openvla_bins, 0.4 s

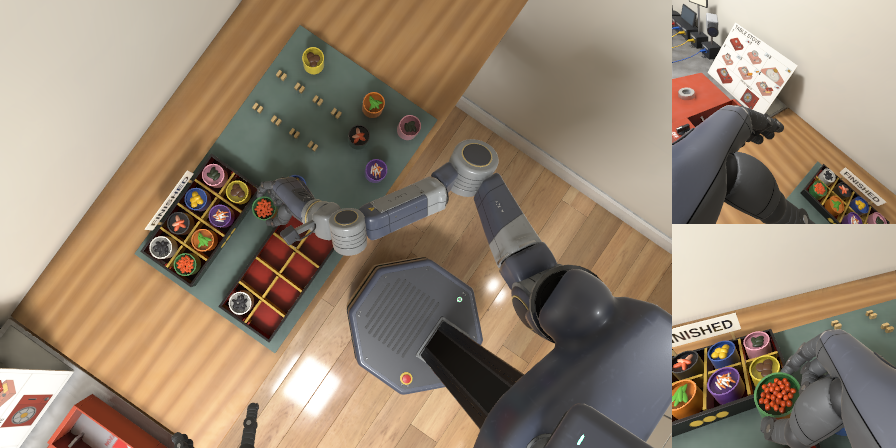R -154 -37 940, -62 25 74, -33 -94 4, 30, tips 15 15 124, 15 76 125, 7 44 65, -10 41 58, -21 40 52. L -176 299 632, -29 -72 63, 92 -39 -1, 96, tips 15 12 123, 21 -106 124, 4 -106 125, -13 -107 122, -28 -104 102. Camera 1060, 1 -5 -100

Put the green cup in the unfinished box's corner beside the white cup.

126 203 124 127 128 140 41 128 128 128 128 128 128 128 129 128 127 129 127 128 129 127 128 128 128 128 128 128 255 128 128 128 128 128 128 128 128 128 128 128 128 128 128 128
